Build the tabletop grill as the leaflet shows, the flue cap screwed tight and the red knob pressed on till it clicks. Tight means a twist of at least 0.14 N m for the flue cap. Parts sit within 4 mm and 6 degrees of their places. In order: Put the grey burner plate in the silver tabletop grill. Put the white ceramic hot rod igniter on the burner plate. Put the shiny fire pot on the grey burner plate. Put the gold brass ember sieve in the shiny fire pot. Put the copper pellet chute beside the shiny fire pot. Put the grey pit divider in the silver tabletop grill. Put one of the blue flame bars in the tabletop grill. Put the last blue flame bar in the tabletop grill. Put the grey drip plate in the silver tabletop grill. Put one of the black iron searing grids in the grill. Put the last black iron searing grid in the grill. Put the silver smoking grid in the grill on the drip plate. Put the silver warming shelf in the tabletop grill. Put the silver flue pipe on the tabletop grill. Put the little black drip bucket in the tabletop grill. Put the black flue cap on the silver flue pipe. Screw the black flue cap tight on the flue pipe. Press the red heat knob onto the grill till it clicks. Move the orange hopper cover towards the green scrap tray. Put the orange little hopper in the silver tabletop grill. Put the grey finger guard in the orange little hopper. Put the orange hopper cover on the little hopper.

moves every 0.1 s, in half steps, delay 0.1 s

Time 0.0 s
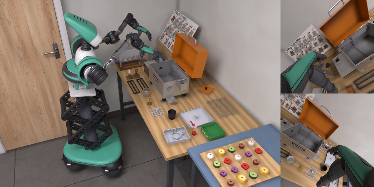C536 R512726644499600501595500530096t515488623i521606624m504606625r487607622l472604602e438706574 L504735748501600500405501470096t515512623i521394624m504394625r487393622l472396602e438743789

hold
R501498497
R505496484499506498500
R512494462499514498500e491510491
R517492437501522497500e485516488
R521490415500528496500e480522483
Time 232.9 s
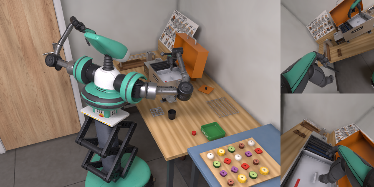C536 R554761686497599512490487599073t515503625i523590626m506591625r490540566l479540559e566745576 L407723717500600500419500442035t515478624i524428626m506428625r490459566l478461560e338739682

R538500392496524500500
R537500390496524502500
R537500390496524502500
R537500390496524500500
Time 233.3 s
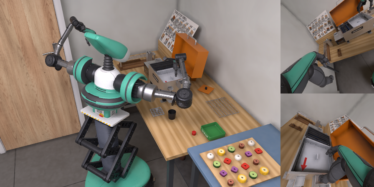C536 R563762663499599511507489599073t515503625i523590626m506591625r490540566l479540559e559738552 L407723717500600500419500442035t515478624i524428626m506428625r490459566l478461560e338739682

R538500392496524500500
R538498392497524499500e428464407
R538500392498524501500
R539500394498524501500
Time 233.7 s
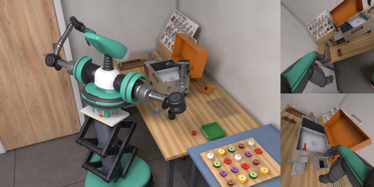C536 R571761641501599510525490596073t515503625i523590626m506591625r490540566l479540559e544730531 L407723717500600500419500442035t515478624i524428626m506428625r490459566l478461560e338739682

R540504400496524500500
R546506415496524500500
R553514434496524502500
R566522458498526501500
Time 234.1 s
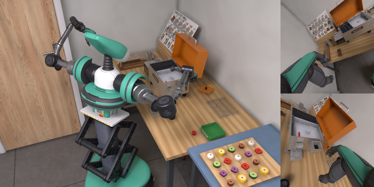C536 R579763624502600508539492592073t515503625i523590626m506591625r490540566l479540559e533727523 L407723717500600500419500441035t515478624i524428626m506428625r490459566l478461560e338739682

R576532481497530499500
R583540504496532502500
R591546522496534502500
R596550533498534501500
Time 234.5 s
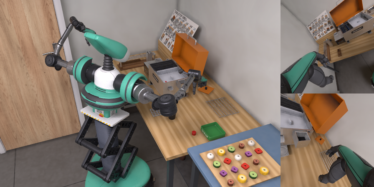C536 R595770621502600506558494581073t515503625i523590626m506591625r490540566l479540559e535725524 L407723717500600500419500441035t515478624i524428626m506428625r490459566l478461560e338739682

R598552536497534499500
R596552537497534499500
R596552536497534499500
R596552537499534498500
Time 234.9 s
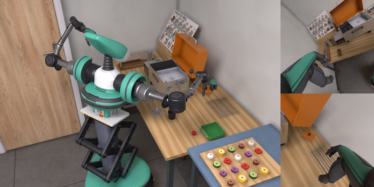C536 R618782629501600503578497563073t515503625i523590626m506591625r490540566l479540559e552733540 L407723717500600500419500441035t515478624i524428626m506428625r490459566l478461560e338739682

R596552537497534499500
R594554537498534501500
R588558535500534500500
R578566531499530498500
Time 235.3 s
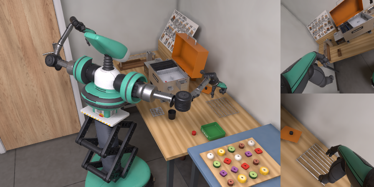C536 R635792635500600501589499546073t515503625i523591626m506591625r490540566l479540559e560741552 L407723717500600500419500441035t515478624i524428626m506428625r490459566l478461560e338739682

R563570526499524498500e520536577
R539564518499514498500
R522550511
R507532505
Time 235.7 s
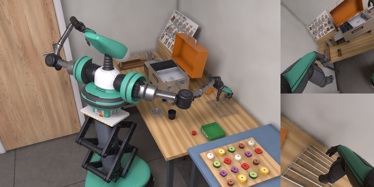C536 R646807639500600500594500533073t515503625i523591626m506591625r490540566l479540559e564750569 L407723717500600500419500441035t515478624i524428626m506428625r490459566l478461560e338739682

hold
hold
hold
hold
hold
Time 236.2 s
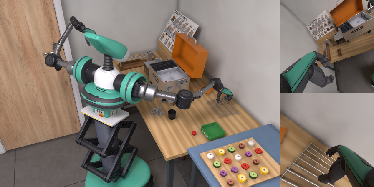C536 R646808640501600500594499533073t515503625i523591626m506591625r490540566l479540559e564751569 L407723717500600500419500441035t515478624i524428626m506428625r490459566l478461560e338739682

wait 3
R501500502
hold
hold
R500498500
hold
R500502500
R497522499
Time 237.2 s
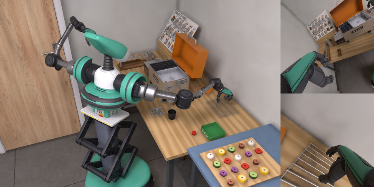C536 R647808640501600500594499533073t515503625i523591626m506591625r490540566l479540559e564751570 L407723717500600500419500441035t515478624i524428626m506428625r490459566l478461560e338739682

R495544498
R495550498
R497542499
R500536500
